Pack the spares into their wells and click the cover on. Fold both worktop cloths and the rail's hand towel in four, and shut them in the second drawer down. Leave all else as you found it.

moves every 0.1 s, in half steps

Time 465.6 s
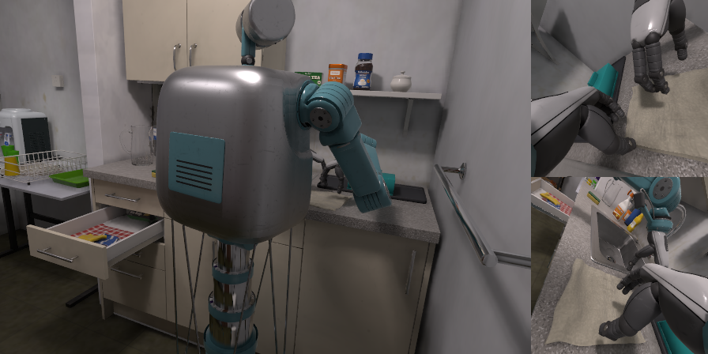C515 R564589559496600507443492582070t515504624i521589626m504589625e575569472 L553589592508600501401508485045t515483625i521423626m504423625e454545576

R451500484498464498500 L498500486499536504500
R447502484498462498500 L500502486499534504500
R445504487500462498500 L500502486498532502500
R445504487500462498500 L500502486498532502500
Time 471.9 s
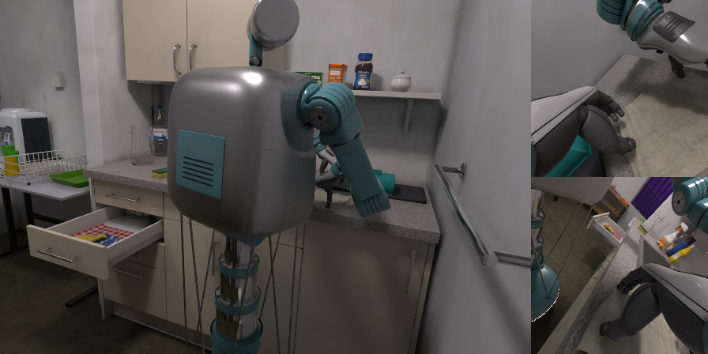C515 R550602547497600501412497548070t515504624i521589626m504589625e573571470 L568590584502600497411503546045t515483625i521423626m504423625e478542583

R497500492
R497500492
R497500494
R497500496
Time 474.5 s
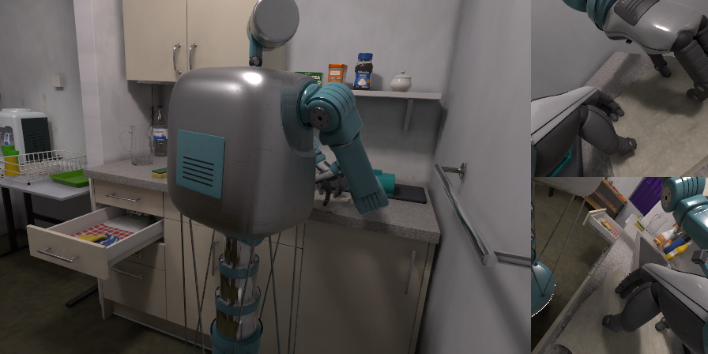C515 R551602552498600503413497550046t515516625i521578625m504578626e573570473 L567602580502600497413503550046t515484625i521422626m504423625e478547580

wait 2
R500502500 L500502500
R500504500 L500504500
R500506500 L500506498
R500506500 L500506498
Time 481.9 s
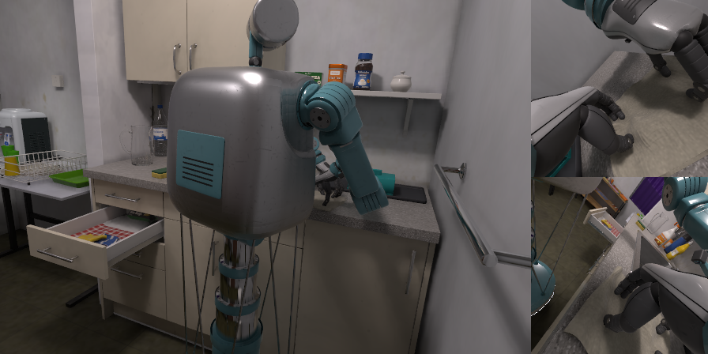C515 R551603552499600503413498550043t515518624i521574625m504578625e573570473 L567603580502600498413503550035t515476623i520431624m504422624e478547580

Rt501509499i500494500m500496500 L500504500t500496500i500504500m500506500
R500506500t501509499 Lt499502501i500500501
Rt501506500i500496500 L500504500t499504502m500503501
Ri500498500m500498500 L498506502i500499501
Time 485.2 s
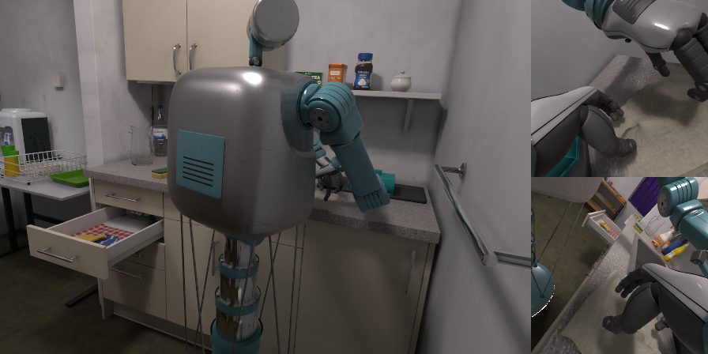C515 R551597552498600503413497550050t515515624i521580625m504579625e574569474 L567597580502600497413503550050t515486624i521421625m504421625e477546581

hold
hold
L504502501502500502500t500494500i500505500m500505500
L511504504502502502500
L513504506502504502500i500505500m500505500
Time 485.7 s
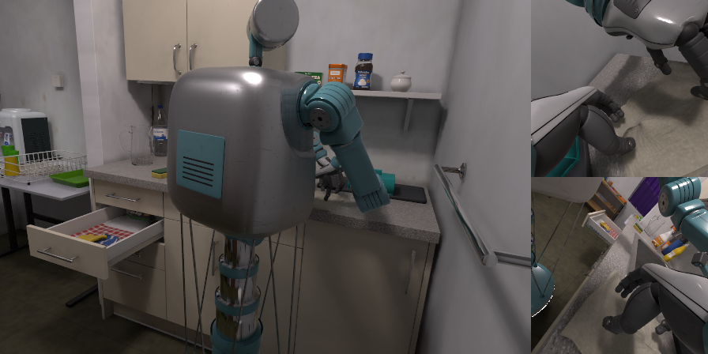C515 R551597552498600503413497550050t515515624i521580625m504579625e574569474 L568598581501600498414502550042t515482624i521424625m504425625e479545581

L513504506502504502500t500496500m500501500
L513506504505504503500t500500501m500501500
L511508504504504501500t500497500i500503500m500501500
L509510505t501489498i500508499m500505499
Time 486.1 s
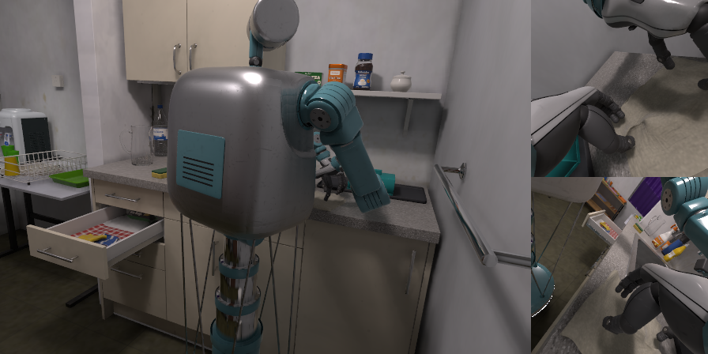C515 R551597552498600503413497550050t515515624i521580625m504579625e574569474 L571599582500600500415500553036t515478624i521428625m504427625e484543578

L504512501500502500500t500501500i500499500m500500501
L502514500t500504501m500499501
L500514500
L500508500
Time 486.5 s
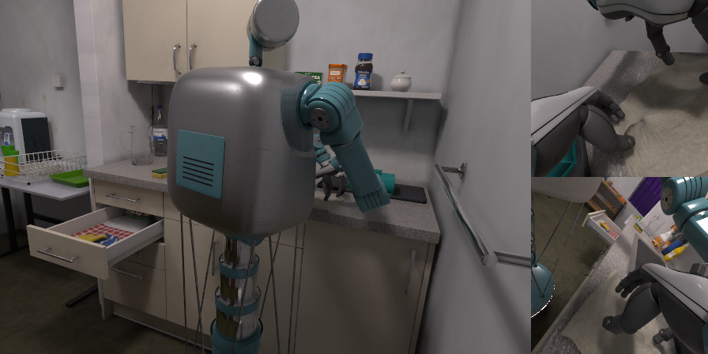C515 R551597552498600503413497550050t515515624i521580625m504579625e574569474 L571602582500600500416500554037t515479625i521427625m504427626e486543577

hold
hold
L500502500
L500504500
L500506500
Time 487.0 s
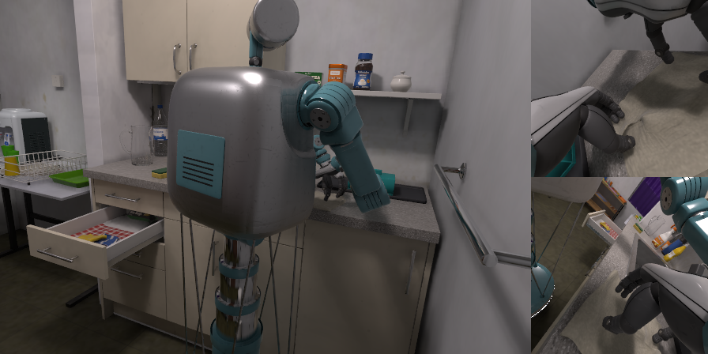C515 R551597552498600503413497550050t515515624i521580625m504579625e574569474 L571602582500600500416499554038t515480625i521427625m504427626e486544576

L500508500
L500508500
Lm500499500
Li501500501
L498508500
hold
Lt500499499i500498500
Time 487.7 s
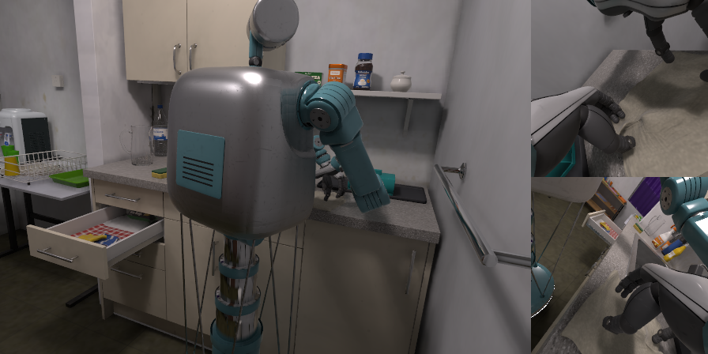C515 R551597552498600503413497550050t515515624i521580625m504579625e574569474 L571603582500600500416500554038t515480624i521428625m504427625e486544576

hold
Lm499499500
hold
Lt499499500
Li501498500m500499500
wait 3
L498508500t500500501i500498501
L498508500500500500500
hold
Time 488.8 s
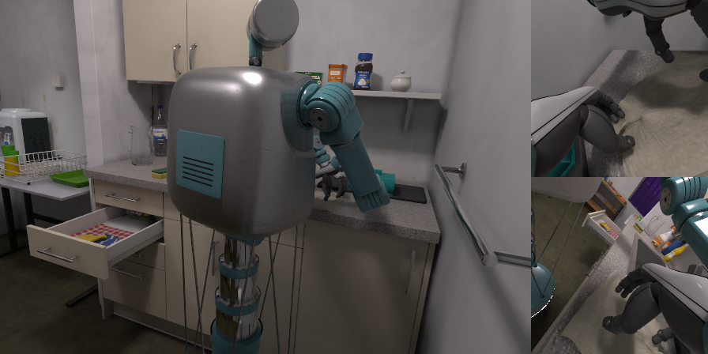C515 R551597552498600503413497550050t515515624i521580625m504579625e574569474 L571603582501600500416501554037t515479625i521427626m504426625e486544576

Lm501499500
Lt500501500i500498500m501500500
hold
Lm500501500
hold
Lt500507500i500492500m500495500
L498506500t501514500i500485500m500489501
Lt501522499i500478499m500484500
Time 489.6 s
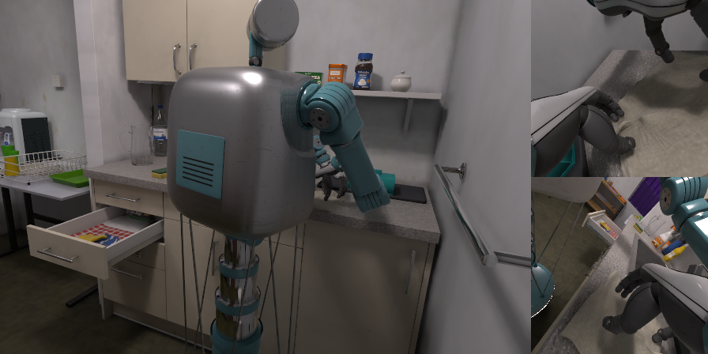C515 R551597552498600503413497550050t515515624i521580625m504579625e574569474 L571603582501600500416500554048t515484625i521420625m504421625e486544576

Lt501527498i499474498m500479500
Lt501528496i499473496m499476499
L500506500t501521495i500481495m499479498
Lt500504500i500501501m499485498
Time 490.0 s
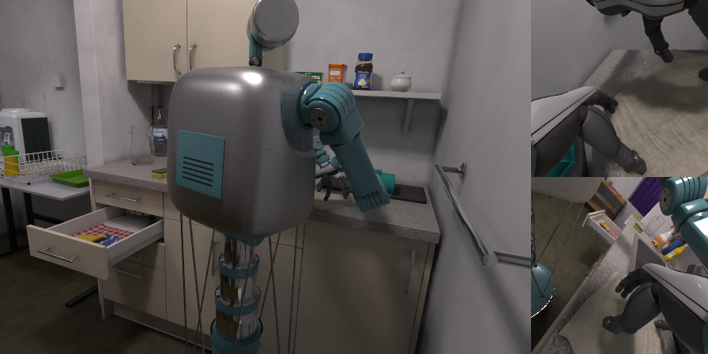C515 R551597552498600503413497550050t515515624i521580625m504579625e574569474 L571603582501600500416500554096t516517621i521388621m504395625e485544576

Lt499492503i501510504
L500504500t499488504i500512504m500499500
Lt500482504i500512503m501508502
Lt500477504i500514503m501513502
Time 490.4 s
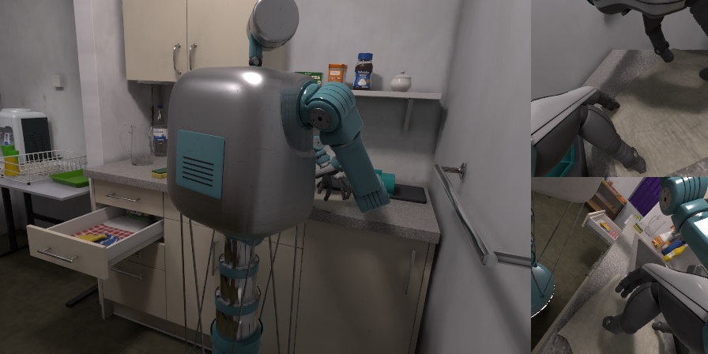C515 R551597552498600503413497550050t515515624i521580625m504579625e574569474 L571603582501600500416500554096t515509624i521399625m504391624e486544576

L498508502t501474503i500515503m500512502
Lm500508501
L498510500t501492500i500505500m500503500
L498510500t500501499i500500499m500499500
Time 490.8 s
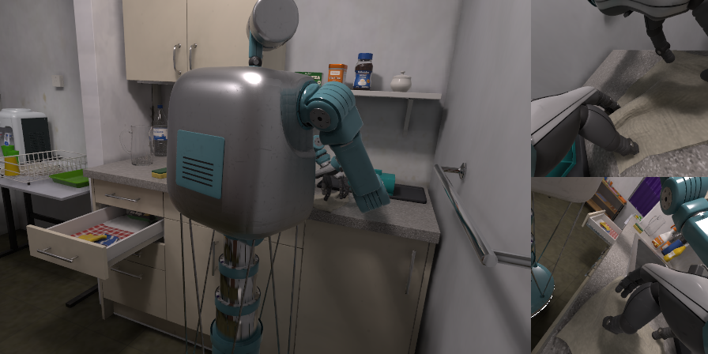C515 R551597552498600503413497550050t515515624i521580625m504579625e574569474 L571602582500600500416500554067t515489627i521411628m504403626e486544576

L498508500t500505499i500497499
Lt500505499m500499500
L496506501t500505499i500498499
Lt501505499i500498499
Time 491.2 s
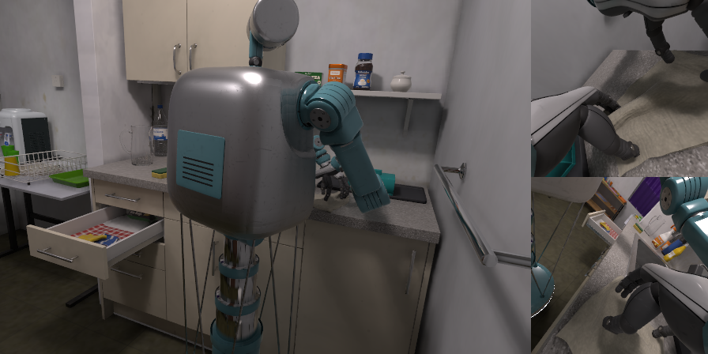C515 R551597552498600503413497550050t515515624i521580625m504579625e574569474 L571603582500600500416500554073t515493625i521409627m504402626e486544576

hold
Lm500501500
hold
L498506502t500501500
hold
